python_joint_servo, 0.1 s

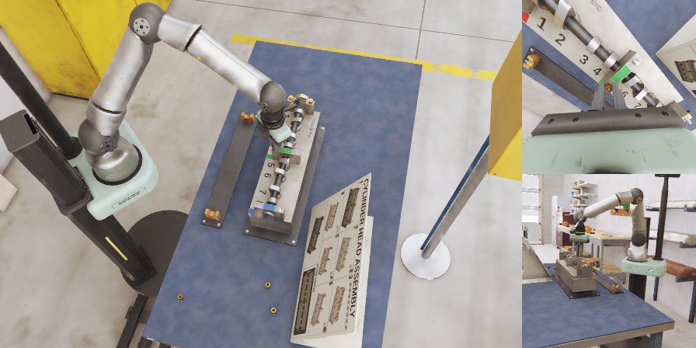R joints -5 38 -57 99 36 62 118, 466 -297 181, 0 -1 -100, -2 -100 1, 12. Torso joints 575. Base. Camera 64 -971 1347, 23 46 -86, 83 -55 -7
arm.servo_j([-0.093, 0.668, -0.988, 1.733, 0.625, 1.081, 2.056])
arm.gripper.move(0.012)
torso.move(0.575)
base.move(0.000, 0.000, 0.000)

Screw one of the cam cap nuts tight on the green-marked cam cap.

arm.servo_j([-0.092, 0.671, -0.987, 1.730, 0.618, 1.088, 2.053])
arm.gripper.move(0.022)
